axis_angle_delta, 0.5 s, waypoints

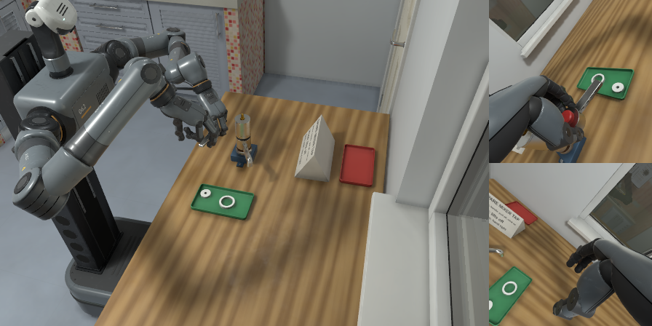R 508 -145 355, 0 0 -100, 100 0 0, 64, tips 17 6 124, 27 86 125, 6 86 125, -13 40 67. L 462 115 161, 0 0 -100, -81 59 0, 31, tips 18 -23 124, 26 -71 125, 6 -70 125, -14 -43 56. Base. Camera 852 -929 1077, -19 69 -70, 97 23 -4

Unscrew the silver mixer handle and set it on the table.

right position: 0.0 0.0 0.0; gripper: 6.4; thumb: 0.0 0.0 0.0; index: 0.0 0.0 0.0; middle: 0.0 0.0 0.0; ring: 0.0 0.0 -0.1
left position: -1.4 -1.1 -11.5; rotation: -0.01 0.01 -1.00 25.1; gripper: 1.6; thumb: 0.3 -2.9 -0.9; index: -0.1 1.6 -0.5; middle: 0.0 1.6 -0.6; ring: 0.0 0.0 0.0
base: 0.0 0.0 0.0
